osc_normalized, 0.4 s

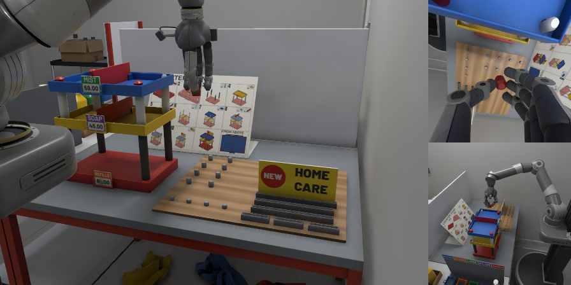R 620 -141 297, 7 0 -100, 99 16 7, 20, tips 0 -19 175, 30 17 177, 0 24 179, -30 18 177. Base. Camera -369 -525 491, 90 30 -33, 31 -95 -1

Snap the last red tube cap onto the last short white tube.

[0.173, 0.427, 0.357, -0.001, 0.001, -0.203, 0.92, 0.000, -0.038, 0.017, 0.000, 0.016, 0.007, 0.000, 0.020, 0.004, 0.000, 0.016, 0.007, 0.000, 0.000, 0.000]
